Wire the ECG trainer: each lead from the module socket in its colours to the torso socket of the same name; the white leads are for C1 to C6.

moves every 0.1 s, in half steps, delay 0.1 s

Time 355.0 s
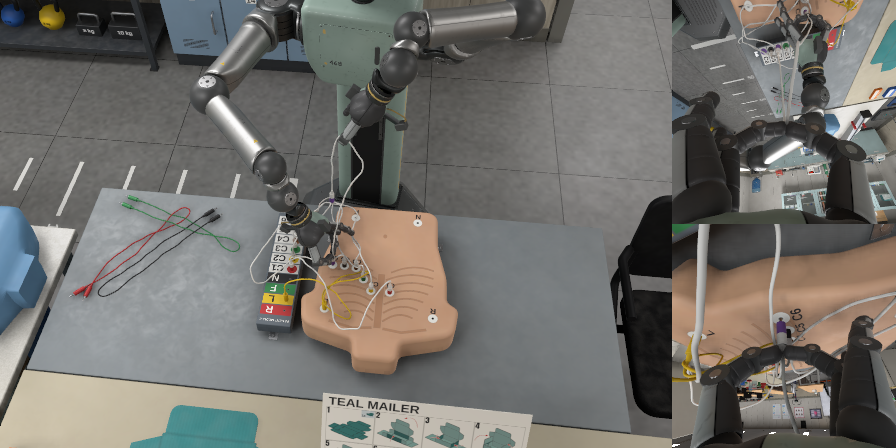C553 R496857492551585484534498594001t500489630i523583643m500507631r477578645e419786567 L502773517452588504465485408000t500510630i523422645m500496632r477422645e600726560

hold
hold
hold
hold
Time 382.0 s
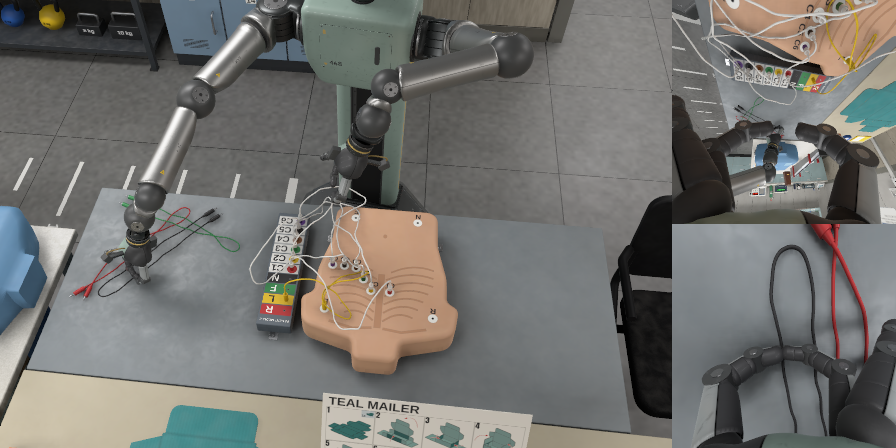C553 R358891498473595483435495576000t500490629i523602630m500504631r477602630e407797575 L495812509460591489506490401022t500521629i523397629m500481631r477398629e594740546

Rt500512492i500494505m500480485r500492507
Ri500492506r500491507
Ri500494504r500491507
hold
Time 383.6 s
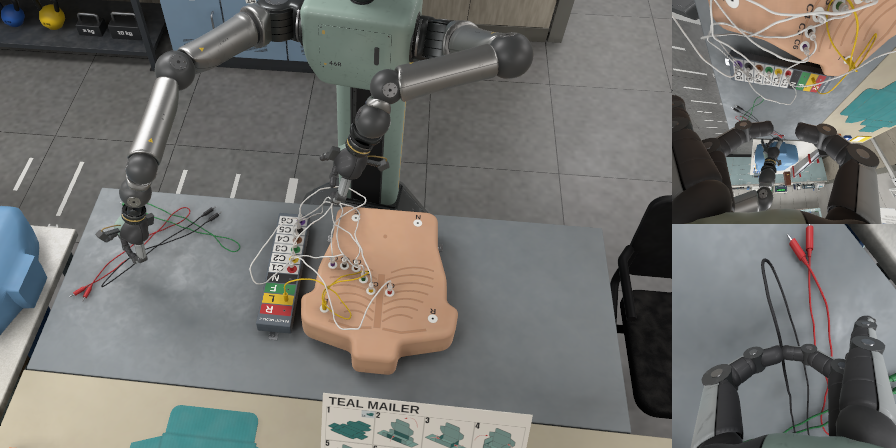C553 R362863503474595483435496576000t500490629i523585642m500504632r477581644e395776585 L495812509460591489506490401022t500521629i523397629m500481631r477398629e594740546

R533414533498498499500r500497501
R533418535495494497500t500507495i500504498m500487491 L500500502
R535420534493492496500t500509494m500485489
R535420534491492496500t500510494m500483488 L499500502
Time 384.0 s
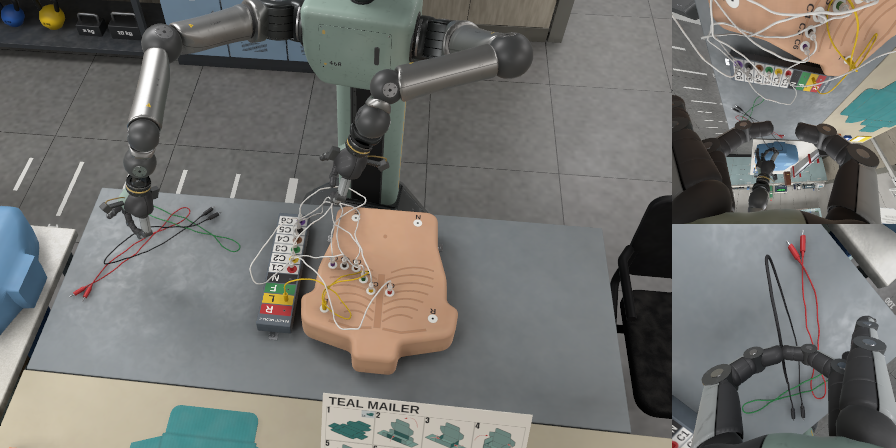C553 R369847509476595478432500573000t500490629i523587641m500504632r477578645e388766598 L494812509460591489506490401022t500521629i523397629m500481631r477398629e594740546

R536420536489490497500t500511493m500482486 L497502503500498500500
R538422536486488495500t500512492i500499500m500480485 L497502505
R537418534484486494500t500513491m500479483e478472567 L497502503498496500500
R533418535484484492500i500498501e481474571 L495502503498496500500
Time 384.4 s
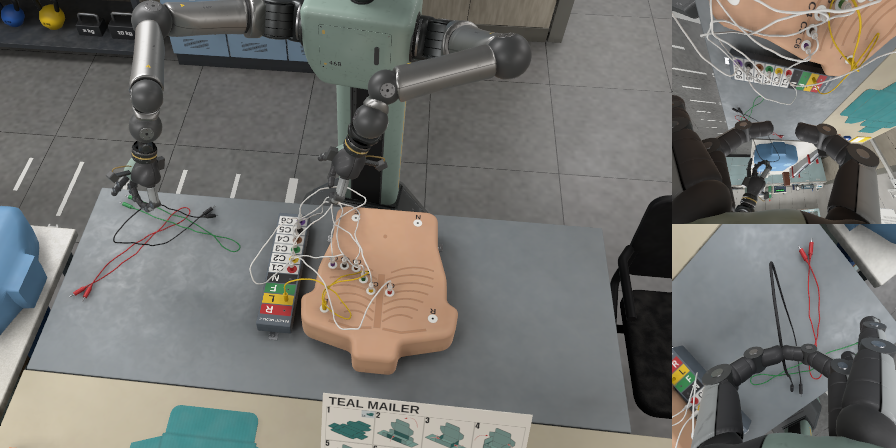C553 R376829516481592466426509566000t500491629i523587641m500504632r477578645e381760614 L493813509460591488508490401022t500521629i523397629m500481631r477398629e593741545

R533414533482482492500i500496502 L493504506500496500500
R528416530478480493500i500495503 L491504506500496500500
R522414523475476492500 L491506504498494500500
R515412517475474492500i500496502 L489506505498494500500
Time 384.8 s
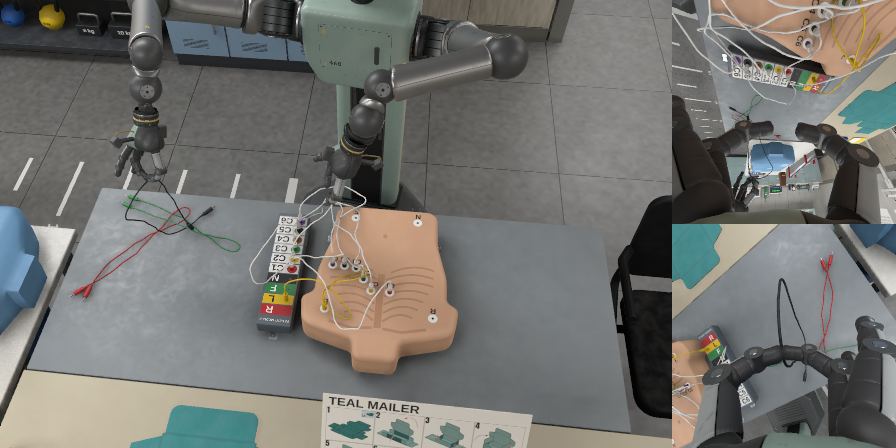C553 R382810522493586449417523551000t500491629i523583643m500504632r477578645e376760631 L491814510460591486511489401022t500521629i523397629m500481631r477398629e591741545

R509408510471474493500i500498501 L487506505498494500500
R505406505469472491500t500512492m500480485r500499500 L484506504498492500500
R501408504469472493500t500513491i500499500m500479483 L485508506498492500500
R499406502469472493500t500511492m500481485 L483508506499490502500
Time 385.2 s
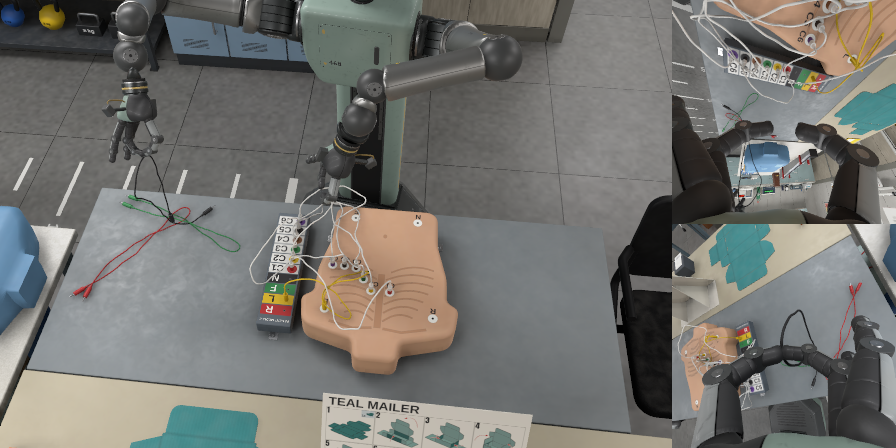C553 R383790523509572431411537527000t500491629i523581644m500504632r477577645e373765642 L487816510461590482517488402022t500521629i523397629m500481631r477398629e587741544

R500402502468470496500t500508495i500498501m500486490r500499501e498506525 L479510507499490502500
R501400504468468496500t500509494i500497501m500485489e500498518 L477512508499488502500
R503390503467468498500t500510493m500483487r500500501 L473514509499484502500
R506386500469468499500t500511492m500481486r500501500 L469514510499484504500
